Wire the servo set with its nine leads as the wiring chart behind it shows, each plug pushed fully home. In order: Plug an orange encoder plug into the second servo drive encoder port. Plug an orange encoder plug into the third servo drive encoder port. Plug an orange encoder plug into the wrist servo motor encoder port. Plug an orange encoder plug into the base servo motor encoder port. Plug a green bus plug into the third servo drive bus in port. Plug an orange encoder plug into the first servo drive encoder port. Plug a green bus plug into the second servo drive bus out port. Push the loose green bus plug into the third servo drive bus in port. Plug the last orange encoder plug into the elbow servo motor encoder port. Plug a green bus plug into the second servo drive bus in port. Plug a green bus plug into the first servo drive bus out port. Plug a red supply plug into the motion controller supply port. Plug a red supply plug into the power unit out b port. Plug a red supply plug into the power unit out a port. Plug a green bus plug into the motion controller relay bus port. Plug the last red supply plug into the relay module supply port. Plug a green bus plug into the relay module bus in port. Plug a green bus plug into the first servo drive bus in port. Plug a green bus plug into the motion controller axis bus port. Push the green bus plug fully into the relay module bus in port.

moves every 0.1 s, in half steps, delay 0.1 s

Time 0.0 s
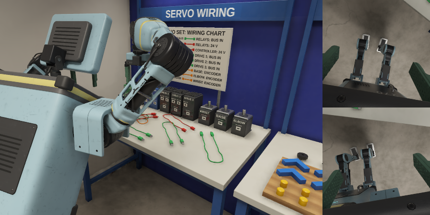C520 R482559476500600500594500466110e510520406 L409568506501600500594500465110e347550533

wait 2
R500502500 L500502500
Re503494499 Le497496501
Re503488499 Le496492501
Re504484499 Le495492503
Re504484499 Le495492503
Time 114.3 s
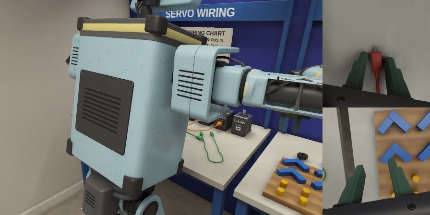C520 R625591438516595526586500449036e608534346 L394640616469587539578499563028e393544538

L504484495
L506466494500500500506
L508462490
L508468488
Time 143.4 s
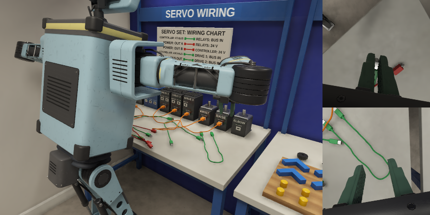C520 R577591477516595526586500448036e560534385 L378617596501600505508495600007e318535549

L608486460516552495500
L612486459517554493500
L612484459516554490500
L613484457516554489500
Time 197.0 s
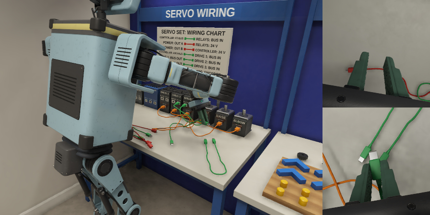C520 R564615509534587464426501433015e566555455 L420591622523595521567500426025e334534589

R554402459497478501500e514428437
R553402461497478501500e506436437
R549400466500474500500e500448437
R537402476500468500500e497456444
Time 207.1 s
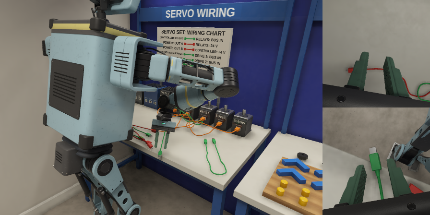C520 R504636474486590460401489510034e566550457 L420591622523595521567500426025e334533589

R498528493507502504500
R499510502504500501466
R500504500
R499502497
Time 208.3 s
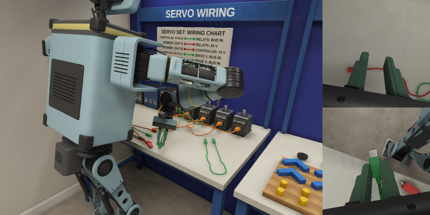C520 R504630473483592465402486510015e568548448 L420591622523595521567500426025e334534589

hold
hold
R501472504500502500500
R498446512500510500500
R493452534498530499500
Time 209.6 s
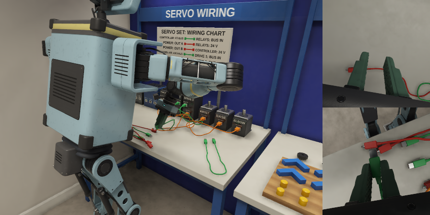C520 R499619500461591483440489579015e568544453 L420591622523595521567500426025e334534589

R493496571497562501500e496500518
R493496571497562501500
R495494572497562501500
R493496571497562503500
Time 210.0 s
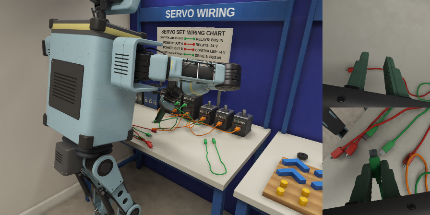C520 R498618516457590501482491598015e567545457 L420591622523595521567500426025e334533589

R495496572497562503500
R496496570499562504500
R498496571499564502500
R498494571499562502500
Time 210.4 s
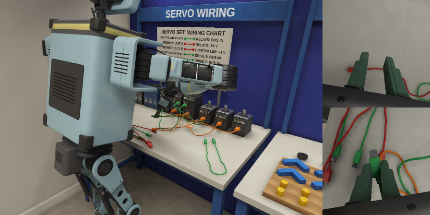C520 R496617531459589519529493595015e566547463 L420591622523595521567500426025e334533589

R496494570499562504500e487512540
R498496571499564504500e484516543
R500496570501564504500
R501496568501562503500
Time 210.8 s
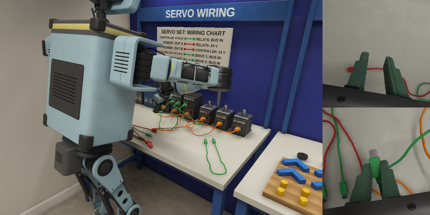C520 R496616547471589536570495571015e563551472 L420591622523595521567500426025e334533589

R501496568501562503500
R501496568501564503500
R499496567501564503500
R500496565501562503500e456520563
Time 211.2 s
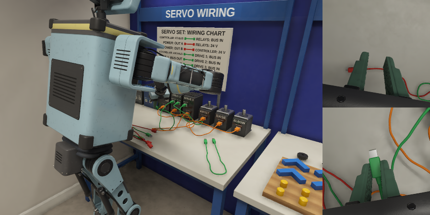C520 R496615562488588547595496531015e557557482 L420591622523595521567500426025e334533589

R502496566502562501500e452516564
R502496564502562501500e443518563
R500496563504562501500e438516562
R500498563504562499500e433512562
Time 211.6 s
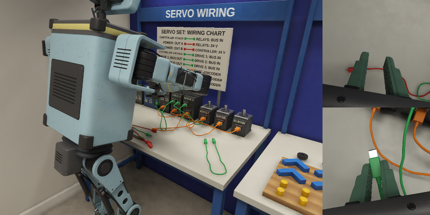C520 R496614577510587548599498484015e546562496 L420591622523595521567500426025e334533589

R504498564504560499500e429508561
R515508564503548499500e435506550
R526518563502534501500e445502539
R533524553502518501500
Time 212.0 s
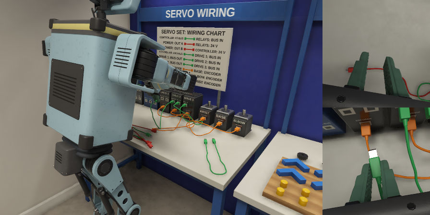C520 R497614591530586542583499444015e531564509 L420591622523595521567500426025e334534589

R531522540
R518514521
R506504506
hold
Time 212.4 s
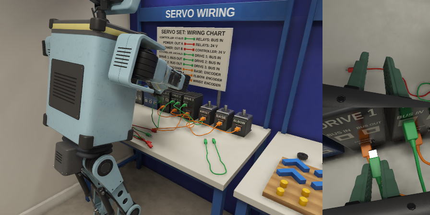C520 R503618600533585540578499437015e525564512 L420591622523595521567500426025e334533589

hold
R512498508
R522498516497500501500
R522498518
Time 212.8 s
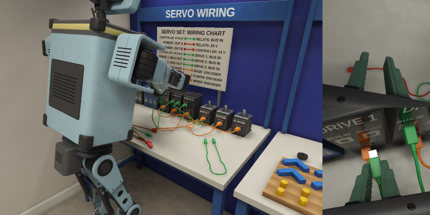C520 R504618601533585540578499437015e525564512 L420591622523595521567500426025e334533589

R515498518500500500500
R512498514
R511500512
R513500513
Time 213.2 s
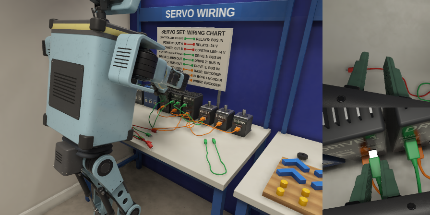C520 R508618605533586540578499437015e524563514 L420591622523595521567500426025e334533589

R512500514
R515500520
R517500520
R515500518
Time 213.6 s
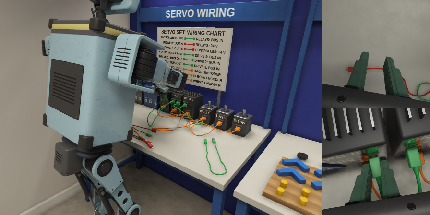C520 R510618607532586538578499437015e522562515 L420591621523595521567500426025e334533589

hold
R506500506
R500500500
R499500497
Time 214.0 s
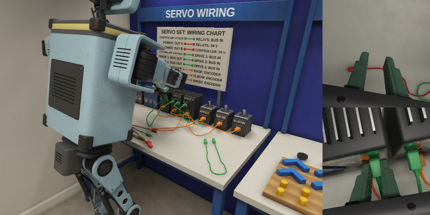C520 R510618608532586539578499437015e521562515 L420591621523595521567500426025e334534588

hold
hold
R500500500500500500514
R500500500500500500510
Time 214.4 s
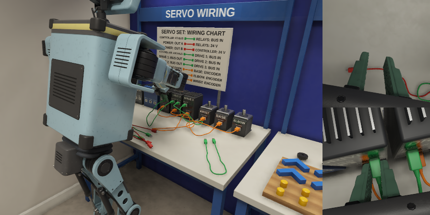C520 R510618608533586540578499437015e522562515 L420591622523595521567500426025e334533589

hold
hold
R499496497
R492476491e513486500
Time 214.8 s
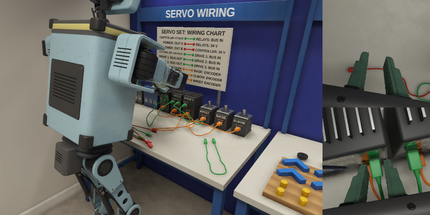C520 R510618607533586540578499437025e522562515 L420591622523595521567500426025e334533589

R485452482e522476497
R474432464e532474492
R470426444
R494438422497498501500
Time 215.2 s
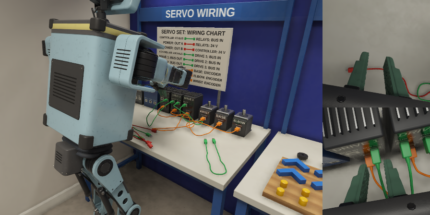C520 R506606601533586540578499437025e527558513 L420591622523595521567500426025e334533589

R527456404495498503500
R555474398494498504500e586494425
R567488398494496504500e585494414
R573492400494496504500e579496406
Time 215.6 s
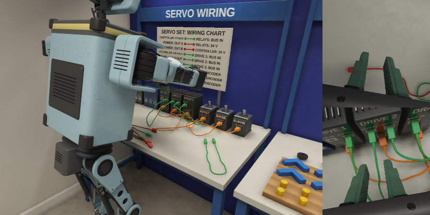C520 R513598581530587539579500439025e543556502 L420591622523595521567500426025e334533589

R573494400494496504500e571496399
R573492400494496504500e562492394
R571494399492496504500e553488389
R573494400492496504500e544486384
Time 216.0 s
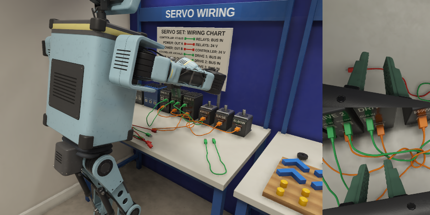C520 R528596559526589536581500442025e559555480 L420591622523595521567500426025e333534588

R573494400494496504500e536482379
R573494400494498504500e529478375
R570492401494498504500e518474375
R570490401494496504500e505470375
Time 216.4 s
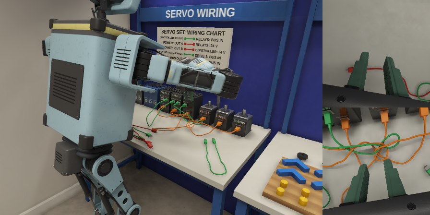C520 R544594537523592533583500444025e567551453 L420591622523595521567500426025e334534589

R571492399494496504500e495468374
R571492399495496503500e484466377
R570492401495496503500e475466384
R569490407495496503500e470464400
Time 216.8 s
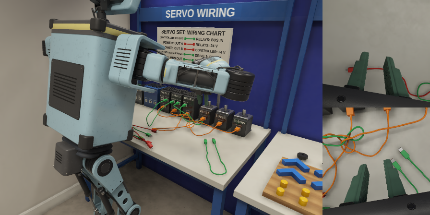C520 R560592515519593531585500447025e566544426 L420591622523595521567500426025e334534589

R564494414494498504500
R553494429495498503500
R539496445
R520498471
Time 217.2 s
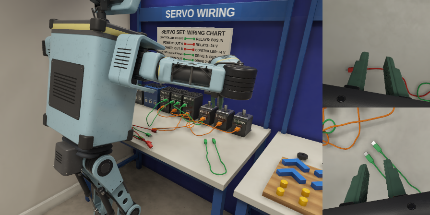C520 R573591498516595527586500449025e559537406 L420591622523595521567500426025e334534589

R507500492
hold
hold
B499500500
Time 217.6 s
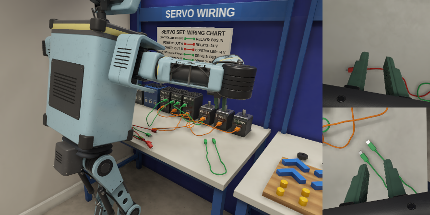C520 R575591495516595527586500448025e558536403 L420591622523595521567500426025e334534589

B491500500
B476501500
R496496494 B460501500
B451501500
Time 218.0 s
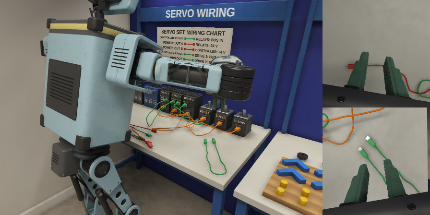C520 R571592491516595526586500448025e555536400 L417591618522595520567500426025e331534585

B451501500
B458501500
B472501500
B488500500
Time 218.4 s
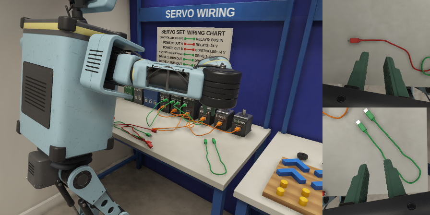C520 R556591474517595527586500448025e541536384 L402590601523595521567500426025e317534570

hold
hold
hold
hold
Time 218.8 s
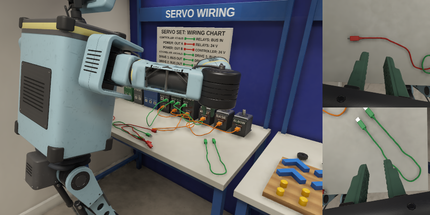C520 R556591474516595527586500448025e539536382 L402591601523595521567500426025e315534567

hold
hold
hold
L520506477501510498509
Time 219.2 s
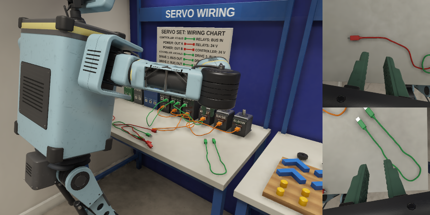C520 R556591474516595527586500448025e539536382 L402591600523595521567500426025e315534567

L542514450501522498500
L559520431503532497500
L571522418504540495500
L578526410502544494500
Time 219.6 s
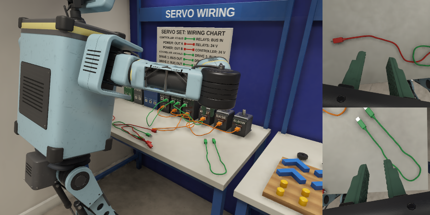C520 R556591474516595527586500448025e539536382 L412594589528594518552500415034e319534570

L579526408501544496500e566504543
L580526404502544494500e576506544
L579526406500544494500e584512540
L577528405499544496500e593518537
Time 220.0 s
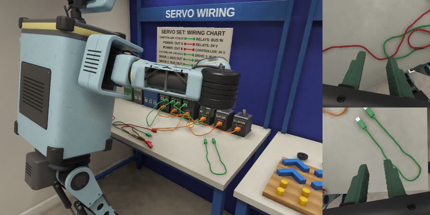C520 R556591474516595527586500448025e539536382 L429600568536593508521501402034e333536579

L577526405500544494500e601520531
L577528405498544493500e606524524
L577526405498544493500e610526517
L577524407500542494500e613526508
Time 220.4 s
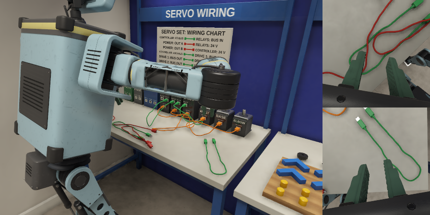C520 R556591474516595527586500448025e539536382 L447606547540591495487500401034e355540586

L575526407497542495500e614528498
L575528405497544495500e613526489
L575528405497544495500e614526481
L575526405496544494500e611524471
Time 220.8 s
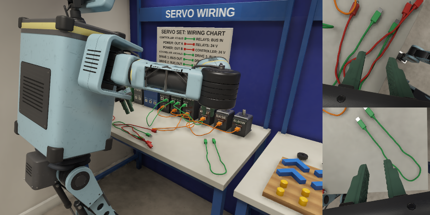C520 R556591474516595527586500448025e539536382 L464612526539590481456500410034e381546586

L575526407496544494500e607522463
L572526408497542495500e604520454
L570530409497542495500e598522446
L564540422496536494500e581530445
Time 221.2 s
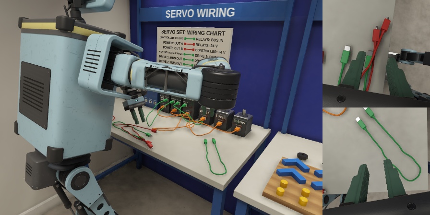C520 R556591474516595527586500448025e539536382 L480618505533588466429500430034e406551578

L550554438497526497500
L527560463498514499500
L511552485
L503532499
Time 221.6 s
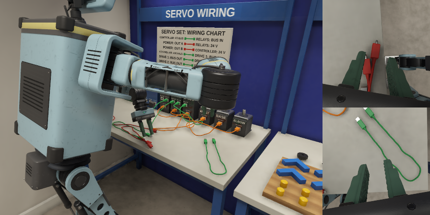C520 R556591474516595527586500448025e539536382 L489630493528587459418499443034e420558567

hold
hold
hold
L508498490512496508493
L514500482522492516500
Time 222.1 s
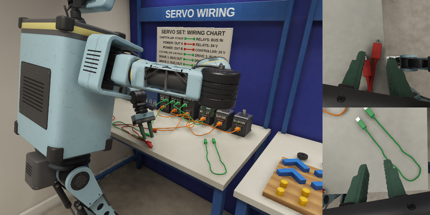C520 R556591474516595527586500448025e539536382 L489632493529587459418500443034e420561566

L518514477523492514500
L514532482516494509500
L502536492
L493530508e501508496
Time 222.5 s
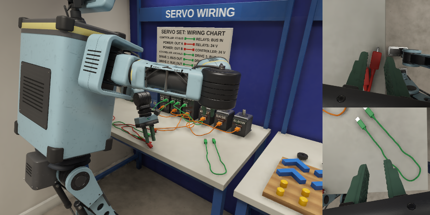C520 R556591474516595527586500448025e539536382 L493636488521594473421500439027e430560557

L485516520500500500500e490498511
L482504523
L486500517
hold
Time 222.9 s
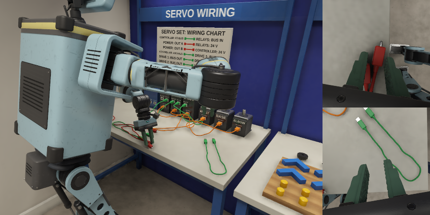C520 R556591474516595527586500448025e539536382 L490639492521594474421501438027e428560558

hold
hold
hold
L501502498495500496500
L499502496490500492500
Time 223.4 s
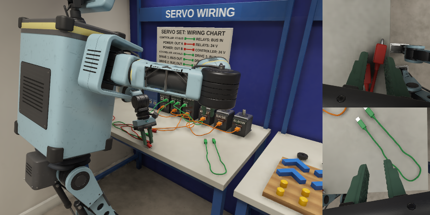C520 R556591474516595527586500448025e539536382 L490639492521594473421501438027e427560559

L500504494487500489500
L500504494487500489500
L498504493488500492500
L499504496488500492500
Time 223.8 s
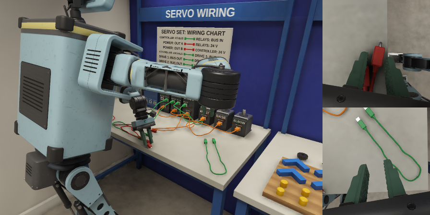C520 R556591474516595527586500448025e539536382 L490640491529589465421501438027e423563562

hold
L498504499
hold
L498504499499500502473
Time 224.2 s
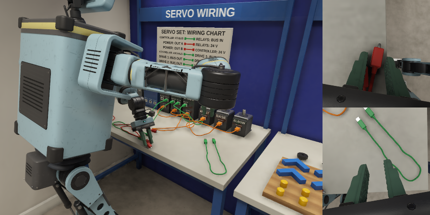C520 R556591474516595527586500448025e539536382 L490640491532587461421501438027e420565563

hold
hold
hold
hold
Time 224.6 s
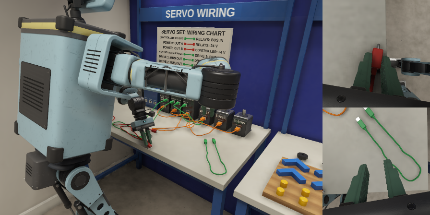C520 R556591474516595527586500448025e539536382 L490640491531587461421500438015e420565563

hold
L500480500
L497460501
L498446506
L496446507
